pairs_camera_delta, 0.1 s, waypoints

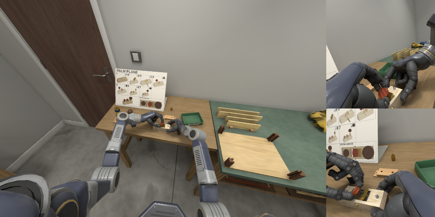R 36 133 740, -71 40 57, 19 -68 71, 32, tips 16 25 124, 24 72 125, 6 72 125, -10 43 56, -22 41 51. L -18 100 723, 70 59 40, -61 79 -10, 19, tips 16 -30 124, 23 -64 125, 6 -64 125, -10 -41 58, -21 -40 52. Base. Head 6 43. Camera 625, 0 -73 -68

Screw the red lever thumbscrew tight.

R: position x=+1 y=+2 z=+1 rotation rx=-0.3 ry=-0.2 rz=-0.4 grip=-14 thumb thumb_x=+3 thumb_y=+32 thumb_z=-12 index index_x=-2 index_y=-18 index_z=-5 middle middle_x=+0 middle_y=-14 middle_z=-5 ring ring_x=+1 ring_y=-1 ring_z=+0 little little_x=+1 little_y=+0 little_z=+1 | L: position x=+1 y=-1 z=+0 rotation rx=+3.2 ry=+2.5 rz=+1.8 grip=-14 thumb thumb_x=+0 thumb_y=-3 thumb_z=+0 index index_x=+0 index_y=+1 index_z=+0 middle middle_x=+0 middle_y=+1 middle_z=+0 ring ring_x=+0 ring_y=+1 ring_z=+2 little little_x=+1 little_y=+1 little_z=+2 | base forward=+0 left=+0 turn_left=+0.0 | head pan=-0.1 tilt=+0.0
